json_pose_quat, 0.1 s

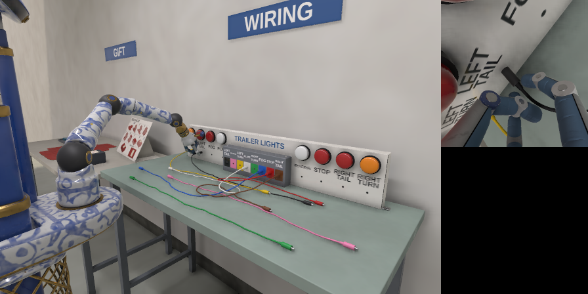R 750 47 59, 61 -1 -79, -79 4 -61, 25, tips 0 26 111, 15 9 147, -15 9 146. Base. Camera -343 -999 426, 76 61 -22, 62 -78 -1
{"arm": {"position": [0.750, 0.047, 0.059], "rotation": [0.231, -0.655, 0.683, -0.228], "gripper": 0.025, "thumb": [0.000, 0.026, 0.111], "index": [0.015, 0.009, 0.147], "middle": [-0.015, 0.009, 0.146]}, "base": [0.000, 0.000, 0.000]}

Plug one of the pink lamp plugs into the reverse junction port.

{"arm": {"position": [0.743, 0.047, 0.067], "rotation": [0.233, -0.661, 0.677, -0.226], "gripper": 0.024, "thumb": [0.000, 0.026, 0.112], "index": [0.015, 0.008, 0.147], "middle": [-0.016, 0.009, 0.146]}}
